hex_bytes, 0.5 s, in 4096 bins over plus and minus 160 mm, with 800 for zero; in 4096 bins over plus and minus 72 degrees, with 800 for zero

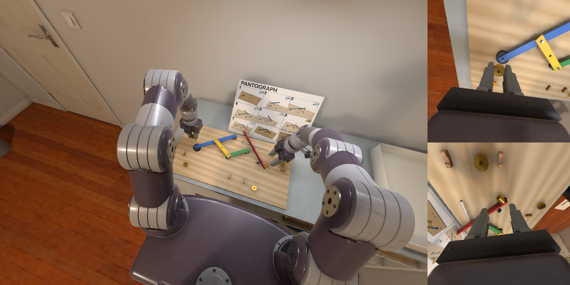R 288 765 395, -34 94 1, -11 -3 -99, 46. L -105 731 512, 0 100 0, 94 0 -35, 23. Base. Head 19 57. Camera 850, 0 84 54, 100 0 0

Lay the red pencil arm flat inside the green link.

7CB833840780812551828800800800800800800FF0800800800800800
